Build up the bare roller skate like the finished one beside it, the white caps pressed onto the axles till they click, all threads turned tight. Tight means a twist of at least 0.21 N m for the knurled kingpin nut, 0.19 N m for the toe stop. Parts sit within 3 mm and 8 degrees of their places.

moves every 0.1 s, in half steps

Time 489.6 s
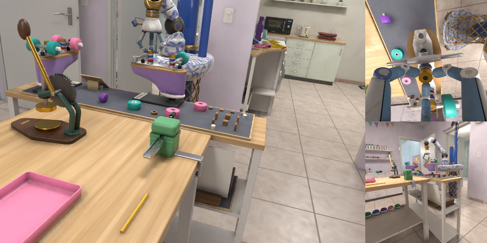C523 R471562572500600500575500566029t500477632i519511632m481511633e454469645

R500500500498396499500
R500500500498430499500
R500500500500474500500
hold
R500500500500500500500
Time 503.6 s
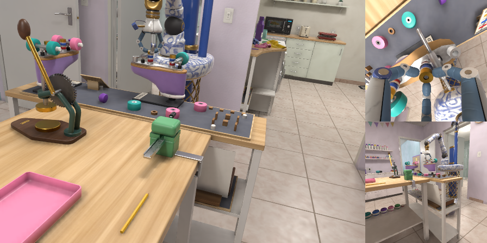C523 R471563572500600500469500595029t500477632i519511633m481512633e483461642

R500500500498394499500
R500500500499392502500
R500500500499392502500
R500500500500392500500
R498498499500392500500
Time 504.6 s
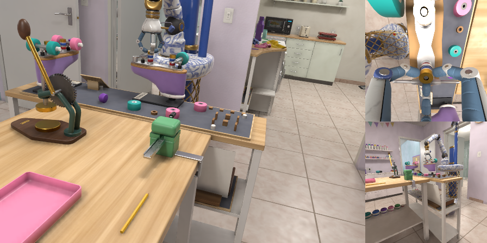C523 R471563571500600500433500426029t500478632i520511633m480512633e476462643

R500500500500392500500
R500500500500392500500
R500500500500392500500
R500500500500392500500
R500500500500392500500
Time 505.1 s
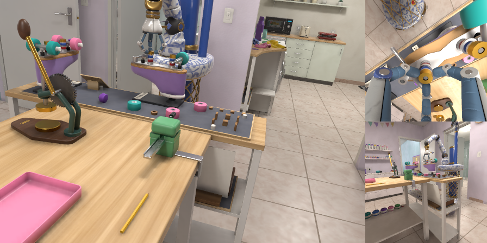C523 R471563571500600500530500405029t500478632i520511633m480512633e472463643

R499500502500392500500e471506503
R499500502500394500500
R500498500500394500500
R501500498500392500500
R500500500498392499500
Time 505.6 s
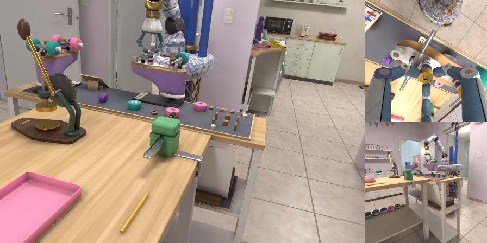C523 R471563571500600500598500478029t500478633i520511633m480512633e464465644

R499500502498392499500
R499500502500392500500e461518502
R500500500500392500500
R500500500500392500500
R502500501500392500500
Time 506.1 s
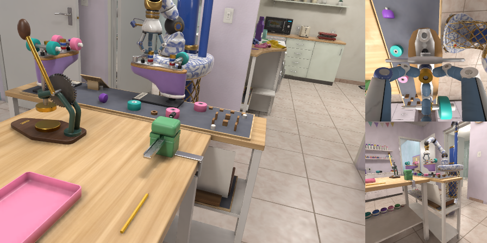C523 R471563572500600500568500573029t500478633i520511633m480512633e454469645

R500500500498410499500
R498500499498452499500
hold
R502500501
hold
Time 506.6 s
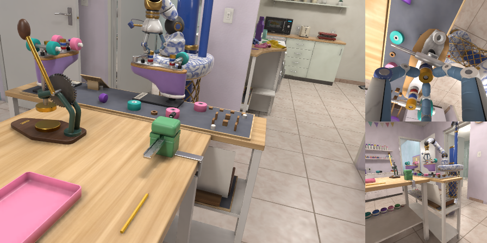C523 R471563571500600500542500591029t500478633i520511633m480512633e449472645

R500500500500504500500t500504500i496498500m504497500
R500500500500508500500t500501500m505497500
R500500500500528500500i495498500
R499500502502568501500t500499500i500500499m505497500e522486500
R500500500502600501500t500505497i493496495m507495495
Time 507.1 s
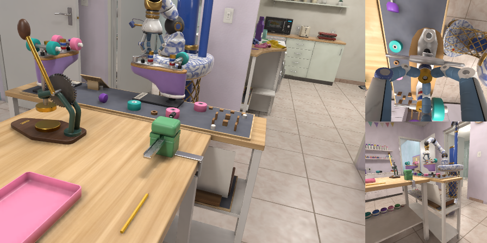C523 R471563572500600500572500569024t500478633i517510633m484510634e452471645

R501500498500612500500t500512492i484491488m515490487
R498498499500614500500t500518488i478487482m521485479
R497498501500614500500t500518488i478488482m521485479
R497498501500614500500
R497498501502614501500
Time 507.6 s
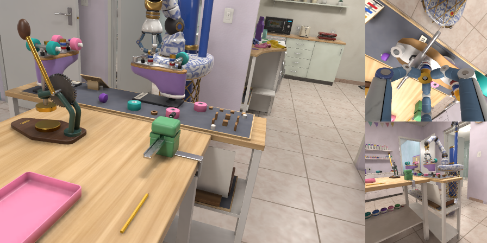C523 R471563571500600500595500467021t500480632i515510631m484510633e464465644

R497498501502614501500
R497498501500614500500m523485478e521492499
R498498504501614498500
R498498504501614498500
R498498504502604501500
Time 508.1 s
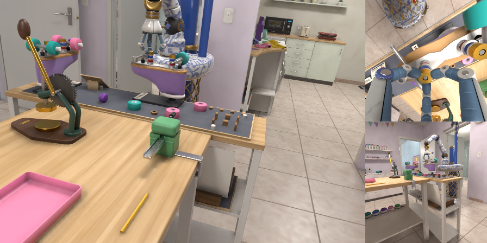C523 R471563571500600500515500401021t500480632i515510632m485510633e471463644

R500498504502582501500
R500498504501566498500
R500498504501560498500
R502498505502558501500
R503496504502556501500
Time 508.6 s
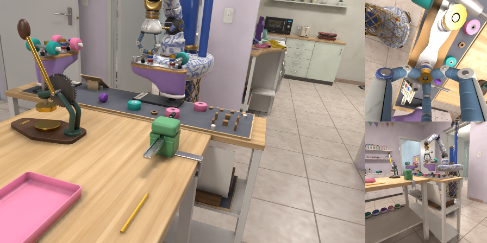C523 R471563571500600500453500411021t500481632i515510632m485510633e475462643

R503496504501556498500
R503498504501558498500
R503498504500558500500
R503496504500558500500
R503496504501558498500
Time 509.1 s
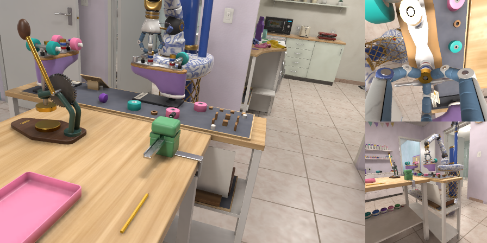C523 R471563571500600500413500450021t500481632i515510632m485510633e477461643

R504496502501558498500
R505496503500558500500
R505496503500558500500
R504496502501558498500
R504496500501558498500
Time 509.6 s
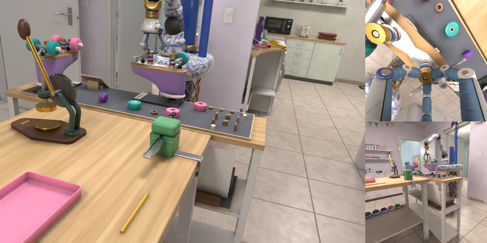C523 R471563572500600500400500504021t500481632i516510632m485511633e480461642

R504496500500558500500e500500500
R504496500500558500500
R504496500501558498500
R505496498501558498500
R505496498500552500500i478487482m521483478
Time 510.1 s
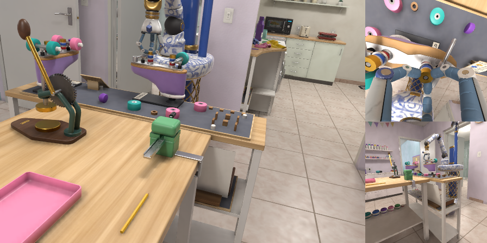C523 R471563572500600500417500556021t500481632i517509632m487512633e481461642

R504496497500536500500
R504496497500524500500
R500500500500492500500i476488481m518481478
R500500500500482500500
hold
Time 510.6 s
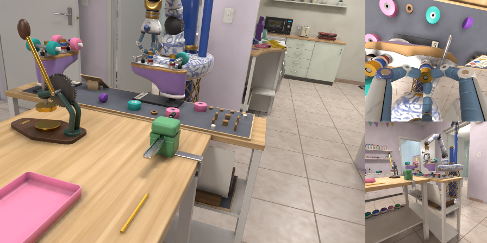C523 R471563572500600500421500561021t500480633i516509632m486511633e481461642

hold
hold
R503500499500506500500
R503500499500512500500
R503500499500512500500
R503500499500508500500
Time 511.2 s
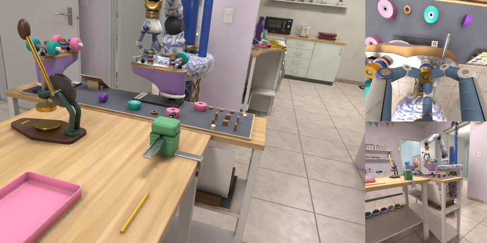C523 R471563572500600500425500566021t500480633i517508632m487512633e482461642

R501500498500508500500i476489482m518480478
R501500498500510500500
R501500498500508500500
R501500498500508500500
R501500498500510500500
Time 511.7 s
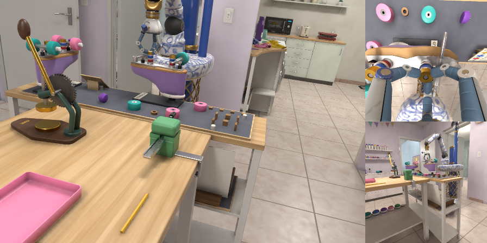C523 R471563572500600499430500571021t500480633i517508632m487512633e482461642

R501500498500508500500
R501500498502506501500
Ri476490481m517479477
R501500498501504498500
hold
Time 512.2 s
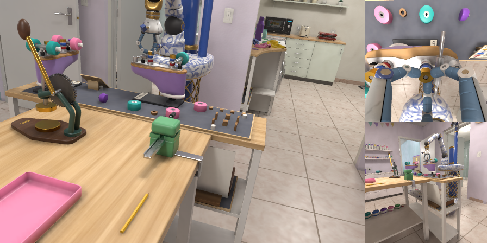C523 R471563572500600500433500574021t500480633i517508632m487511633e482461642

R501500498500504500500
R501500498500506500500
Ri476491482m517478478
R501500498500504500500
hold
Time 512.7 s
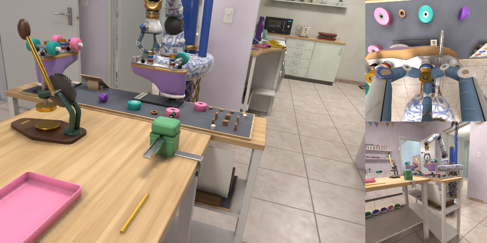C523 R471563572500600500435500576021t500480633i517508632m487511633e482461642

R501500498500504500500
hold
R501500498500506500500
R501500498500508500500i475492482m516477477
R501500498500508500500
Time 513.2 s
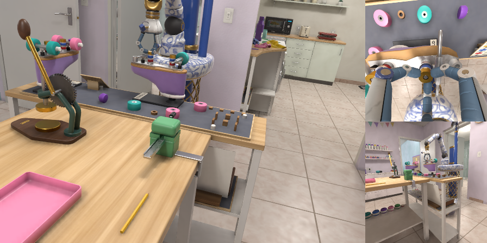C523 R471563572500600500438500578021t500480633i517508632m487511633e482461642

R501500498500508500500
R501500498500510500500
R501500498500510500500
R501500498500510500500
hold
